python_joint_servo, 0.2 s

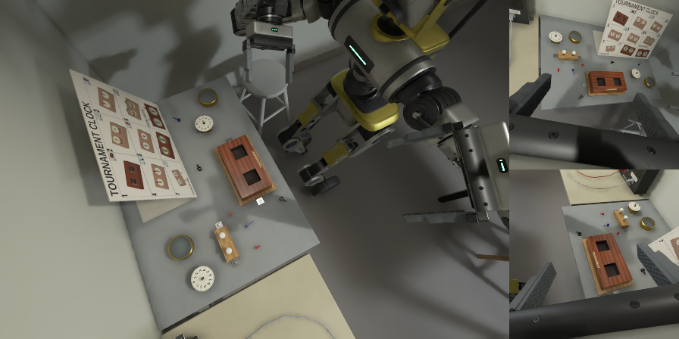R joints 59 34 -26 134 -98 88 -8, 359 -43 1096, 34 74 -58, 93 -16 34, 110. L joints 10 91 52 116 -64 92 27, 328 332 1233, 69 -36 -63, -31 -93 20, 110. Torso joints 355. Base. Camera 595 317 1578, -17 -29 -94, -89 45 2
right.servo_j([1.026, 0.593, -0.446, 2.347, -1.705, 1.534, -0.145])
right.gripper.move(0.110)
left.servo_j([0.171, 1.586, 0.909, 2.029, -1.119, 1.610, 0.467])
left.gripper.move(0.110)
torso.move(0.355)
base.move(0.000, 0.000, 0.000)

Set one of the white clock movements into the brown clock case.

right.servo_j([1.041, 0.589, -0.444, 2.341, -1.697, 1.541, -0.139])
left.servo_j([0.225, 1.600, 0.855, 2.017, -1.111, 1.606, 0.464])
torso.move(0.337)
